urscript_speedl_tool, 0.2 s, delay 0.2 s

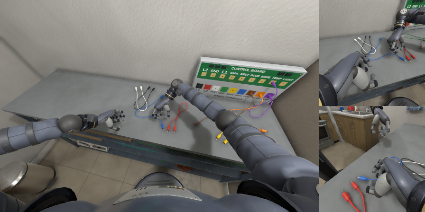R 14 559 339, 7 82 -57, -99 0 -12, 13, tips 17 27 106, 17 67 108, 7 43 74, -10 40 66, -22 39 59. L -194 506 280, 57 82 -8, -15 0 -99, 13, tips 17 -27 107, 17 -67 107, 7 -44 74, -10 -40 66, -22 -39 60. Base. Head -2 52. Camera 597, 0 79 62, 100 0 0

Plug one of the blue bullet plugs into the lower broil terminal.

speedl(in_tool([0.008, 0.001, 0.081, 0.07, 0.00, -0.11]), a=5) # right
rq_move(220) # right
set_thumb([0.000, 0.000, 0.000]) # right
set_index([0.000, 0.000, 0.000]) # right
set_middle([0.000, 0.000, 0.000]) # right
set_ring([0.000, 0.000, 0.000]) # right
set_little([0.000, 0.000, 0.000]) # right
speedl(in_tool([0.000, 0.000, 0.000, 0.00, 0.00, 0.00]), a=5) # left
rq_move(219) # left
set_thumb([0.000, 0.000, 0.000]) # left
set_index([0.000, 0.000, 0.000]) # left
set_middle([0.000, 0.000, 0.000]) # left
set_ring([0.000, 0.000, 0.000]) # left
set_little([0.000, 0.000, 0.000]) # left
set_base([0.000, 0.000, 0.00])
set_head([0.00, 0.00])
